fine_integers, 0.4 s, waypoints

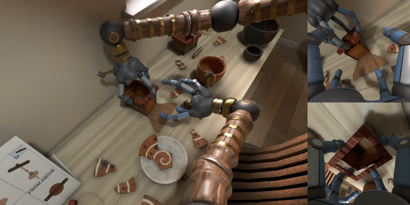R 759 -91 113, -25 6 -97, -27 -96 1, 110, tips 0 -62 178, 78 3 178, -1 67 178, -79 4 179. L 594 -88 133, 89 -24 -38, -22 -97 10, 170, tips 0 95 179, 95 0 179, 0 -95 179, -95 0 179. Base. Camera 546 334 720, 17 -53 -83, -96 -29 -2
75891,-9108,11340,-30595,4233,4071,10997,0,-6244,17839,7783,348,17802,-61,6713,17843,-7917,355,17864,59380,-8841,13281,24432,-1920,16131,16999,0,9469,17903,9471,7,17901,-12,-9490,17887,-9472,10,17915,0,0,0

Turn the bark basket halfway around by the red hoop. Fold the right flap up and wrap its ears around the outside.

75744,-9123,10782,-30452,4191,4340,9463,0,-4688,17559,3382,1225,17001,-22,2006,16347,-3188,1338,16914,58996,-11412,12991,25143,-3232,15980,16974,0,9477,17902,9429,8,17862,-3,-9537,17876,-9408,-20,17911,-6,-6,-1
